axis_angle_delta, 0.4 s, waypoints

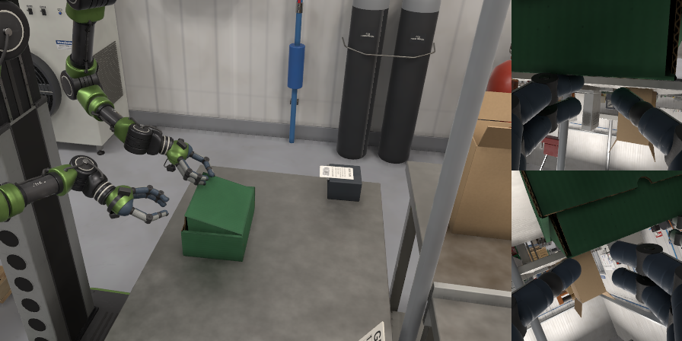R 339 -53 156, 82 43 -38, -34 90 29, 23, tips 0 -21 145, 12 19 146, -12 19 146. L 417 128 156, 83 -30 -47, 34 94 0, 21, tips 0 20 146, 12 -18 146, -12 -19 146. Base. Camera 775 -1082 943, -14 84 -52, 98 17 1

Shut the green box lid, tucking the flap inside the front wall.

right position: 0.0 -2.9 2.0; rotation: 0.15 -0.96 -0.24 0.2; gripper: 2.2; thumb: 0.0 0.1 0.0; index: 0.0 0.0 0.0; middle: 0.0 -0.1 0.0
left position: -0.7 0.2 -3.3; rotation: 0.78 -0.42 -0.45 0.1; gripper: 2.1; thumb: 0.0 0.0 0.0; index: 0.0 0.0 0.1; middle: 0.0 0.0 0.0
base: 0.0 0.0 0.0
